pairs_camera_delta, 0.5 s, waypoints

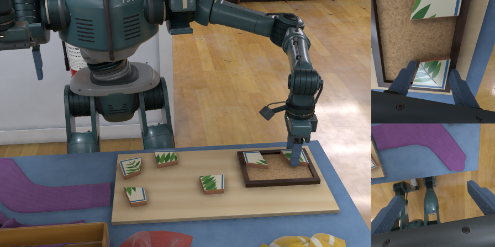R -398 -110 1028, 1 84 55, -99 10 -14, 110. L 277 77 1159, 0 84 55, 6 -55 84, 56. Base. Camera 738, -1 -84 -55

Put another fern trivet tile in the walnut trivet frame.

R: position x=+0 y=+0 z=+0 | L: position x=-2 y=-9 z=-6 rotation rx=+0.0 ry=-0.2 rz=-0.1 grip=+1 | base forward=+0 left=+0 turn_left=+0.0
